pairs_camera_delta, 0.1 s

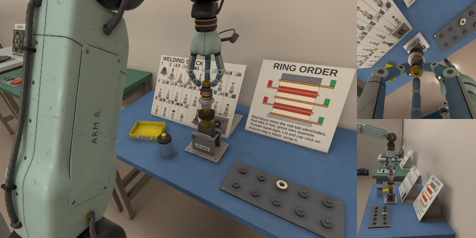R 88 -121 630, 9 82 56, -21 57 -80, 34, tips 0 -25 146, 22 12 146, -22 12 146. Base. Camera 559, -8 -82 -57

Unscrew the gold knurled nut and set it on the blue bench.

position x=+0 y=+0 z=+0 grip=-5 thumb thumb_x=+0 thumb_y=+4 thumb_z=+0 index index_x=-4 index_y=-2 index_z=+0 middle middle_x=+4 middle_y=-2 middle_z=+0 | base forward=+0 left=+0 turn_left=+0.0
